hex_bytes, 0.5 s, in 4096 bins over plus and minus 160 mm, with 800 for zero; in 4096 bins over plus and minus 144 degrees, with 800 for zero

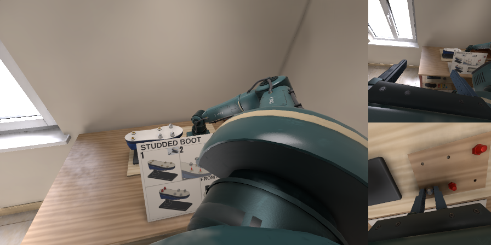R 69 595 524, -1 100 0, 98 1 19, 22. L -374 32 -199, -15 45 88, 99 13 11, 110. Base. Head -54 38. Camera 633, 0 62 79, 100 0 0

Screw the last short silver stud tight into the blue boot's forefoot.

7FF7FE71A800800800FFF800800800800800800000800800800800800
